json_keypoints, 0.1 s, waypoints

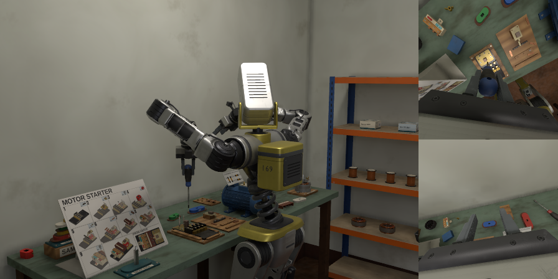R 484 -291 424, 78 0 -62, 0 -100 0, 50. L 414 10 277, 8 -7 -99, -70 -72 -1, 32. Base. Camera -972 1449 717, 65 -75 -14, -75 -66 0
{"right": {"points": [390.1, -291.1, 498.6, 484.3, -255.9, 424.1, 484.1, -326.3, 424.0]}, "left": {"points": [404.9, 17.6, 396.7, 396.1, -9.0, 277.1, 432.2, 28.2, 277.5]}, "base": [0.0, 0.0, 0.000]}

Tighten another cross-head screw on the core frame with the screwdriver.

{"right": {"points": [390.6, -291.2, 498.9, 484.3, -256.1, 423.9, 484.2, -326.5, 423.8]}, "left": {"points": [402.9, 2.5, 388.0, 412.0, -19.6, 268.5, 418.2, 22.7, 268.7]}, "base": [-0.1, 0.0, 0.000]}
